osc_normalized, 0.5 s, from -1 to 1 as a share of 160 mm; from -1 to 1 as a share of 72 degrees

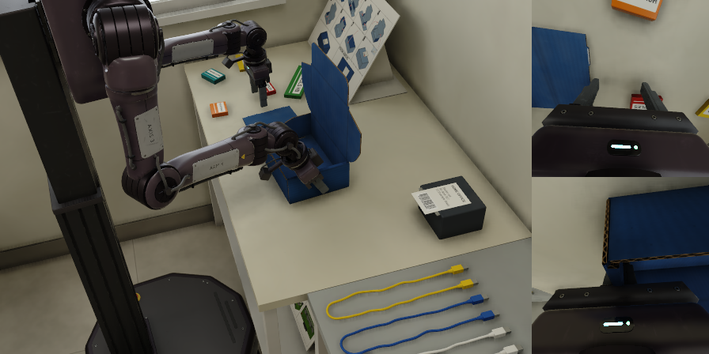R 467 -117 26, 48 -1 -88, 2 100 0, 9. L 463 351 27, 1 0 -100, 1 100 0, 76. Base. Camera -5 -1249 1099, 21 74 -64, 94 -34 -8

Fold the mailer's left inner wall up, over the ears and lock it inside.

[-0.002, 0.000, 0.002, 0.000, 0.000, 0.000, 0.86, -0.010, -0.089, -0.096, -0.001, 0.001, 0.011, -0.39, 0.000, 0.000, 0.000]
